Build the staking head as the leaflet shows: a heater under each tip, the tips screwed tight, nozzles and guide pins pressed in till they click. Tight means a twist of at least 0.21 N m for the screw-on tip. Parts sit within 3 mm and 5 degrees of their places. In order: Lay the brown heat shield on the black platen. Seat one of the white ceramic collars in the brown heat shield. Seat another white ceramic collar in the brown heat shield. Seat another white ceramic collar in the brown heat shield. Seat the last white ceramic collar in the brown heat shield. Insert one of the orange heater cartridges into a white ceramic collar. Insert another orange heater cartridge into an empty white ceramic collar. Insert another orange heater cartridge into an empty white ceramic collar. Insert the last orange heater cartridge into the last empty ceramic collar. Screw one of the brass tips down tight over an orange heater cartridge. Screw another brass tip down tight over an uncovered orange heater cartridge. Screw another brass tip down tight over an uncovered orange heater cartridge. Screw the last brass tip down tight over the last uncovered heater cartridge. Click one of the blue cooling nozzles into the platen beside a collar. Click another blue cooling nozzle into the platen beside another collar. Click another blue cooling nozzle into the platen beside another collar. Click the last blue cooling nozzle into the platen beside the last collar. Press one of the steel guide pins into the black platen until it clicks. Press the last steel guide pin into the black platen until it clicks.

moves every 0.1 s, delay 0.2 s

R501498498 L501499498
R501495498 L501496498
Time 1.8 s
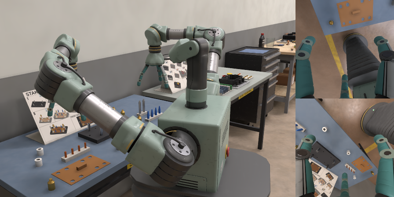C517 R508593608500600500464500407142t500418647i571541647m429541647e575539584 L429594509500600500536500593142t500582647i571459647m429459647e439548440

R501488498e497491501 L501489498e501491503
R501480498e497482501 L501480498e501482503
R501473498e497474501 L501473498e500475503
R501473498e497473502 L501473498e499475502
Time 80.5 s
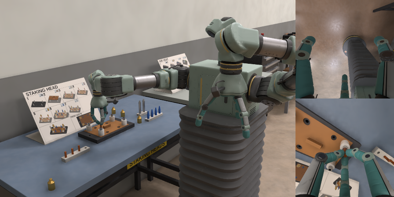C517 R435651623501600497441498419005t500491645i510505645m491505645e461584561 L556584448500600500401500515142t500582647i571459647m429459647e624541457

R501504500t500503499i496498498m504498498
Rt500499500i501500500m499500500
Rt500498500i502501500m498501500
Rt500497500i503502500m497502500
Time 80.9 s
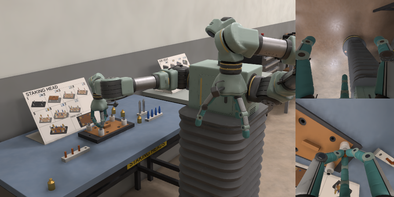C517 R435655623501600497441498419006t500490646i510506645m491506646e461586561 L556584448500600500401500515142t500582647i571459647m429459647e624541457

hold
Ri501501500
Rt500497500m498501500
Ri501501501
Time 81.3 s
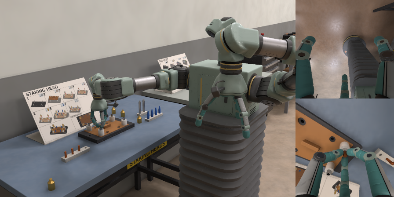C517 R435655623501600497441498419013t500487646i513507646m488507646e461586561 L556584448500600500401500515142t500582647i571459647m429459647e624541457

Rt500497501m498501501
hold
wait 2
R501488500t500498500i502501500m498501500
R499478497
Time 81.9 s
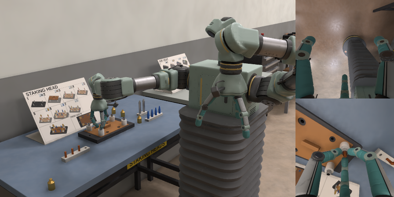C517 R435655623501600497441498419017t500483647i514508646m485509647e461586561 L556584448500600500401500515142t500582647i571459647m429459647e624541457

R493476487500497500500
R485483475501494500500
R475492459501489501500
R467498447501486501500
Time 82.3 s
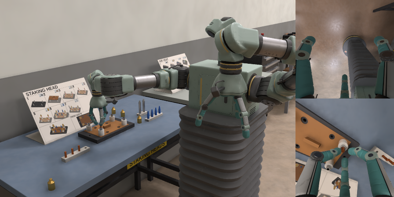C517 R433649619501600497443498418021t500481647i516509646m484510647e462582559 L556584448500600500401500515142t500582647i571459647m429459647e624541457

R462502439501483501500e518507471
R460504436501483501500
R460504435500482501500
R460504435500483501500
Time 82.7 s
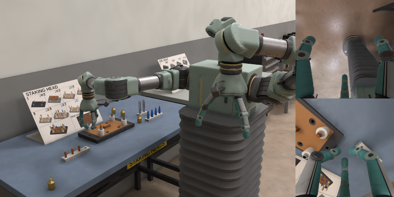C517 R421649600501600499458499409021t500481647i516509646m484510647e468584550 L556584448500600500401500515142t500582647i571459647m429459647e624541457

R460504436500483501500
R461504437501483501500
R465506443501484501500
R471508452500487501500
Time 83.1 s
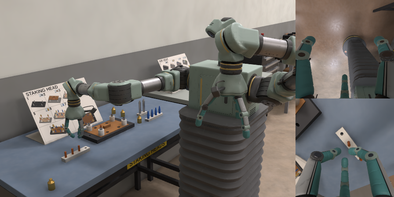C517 R410651581501600500474500403022t500481647i516509646m484510647e470586547 L556584448500600500401500515142t500582647i571459647m429459647e625541457

R481514468500491501500
R489517483
R496514494
hold
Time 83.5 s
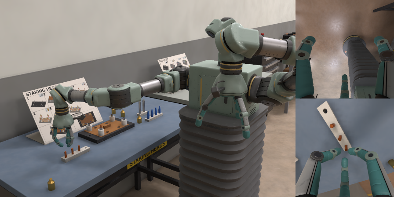C517 R401654566500600501488501401022t500481647i516509646m484510647e470591548 L556584448500600500401500515142t500582647i571459647m429459647e625541457

R501502500
hold
hold
hold
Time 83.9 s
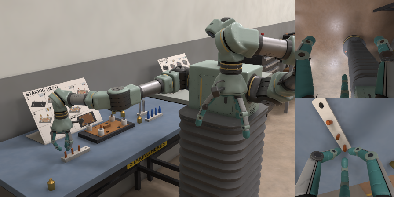C517 R401657565500600501489500401022t500481647i516509646m484510647e469594548 L556584448500600500401500515142t500582647i571459647m429459647e625541457

R501505501499500500500
R501511501
R501515501
R501514501
R501509501
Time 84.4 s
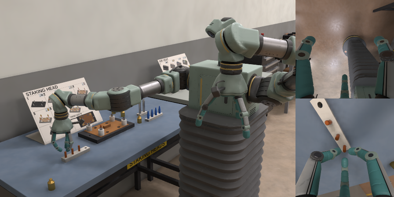C517 R401659565500600500489500401022t500481647i516509646m484510647e469595549 L556584448500600500401500515142t500582647i571459647m429459647e625541457

hold
hold
Rt500505500i497498500m504498500
Rt500506500i496498500m505497500
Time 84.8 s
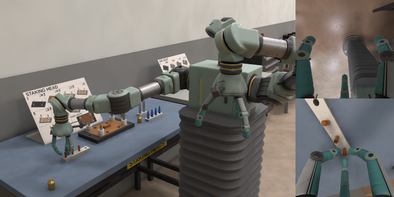C517 R401663565500600500489500401022t500481647i516509646m484510647e469598549 L556584448500600500401500515142t500582647i571459647m429459647e625541457

Rt500506500i496498500
Rt500505500i496498500m505497500
Ri496498500
Rt500504498i495497498m505497497
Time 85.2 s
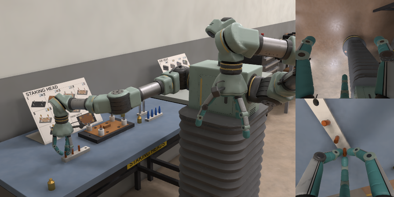C517 R401663565500600500489500401012t500487647i513507647m487507647e469598549 L556584448500600500401500515142t500582647i571459647m429459647e625541457

Rt500508495i490494494m510494493
Rt500510495i489493493m512493493
Rt500508496m511494494
Rt500510495i487492492m513493492
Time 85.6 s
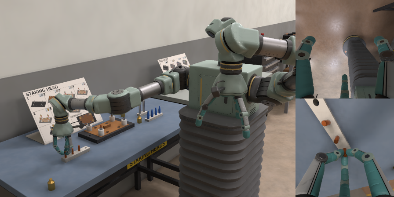C517 R401663565500600500489500401005t500490646i510506646m491505646e469598549 L556584448500600500401500515142t500582647i571459647m429459647e625541457

hold
Ri487493492
hold
hold
R502483501
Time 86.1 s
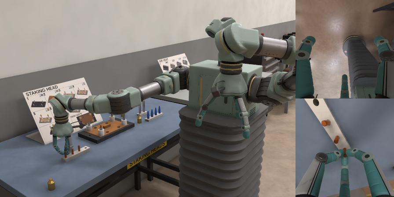C517 R401663565500600500489500401005t500491646i510506646m491505646e469598549 L556584448500600500401500515142t500582647i571459647m429459647e625541457

R502467504
R505455516e498467499
R509454532
R514461552500500499500
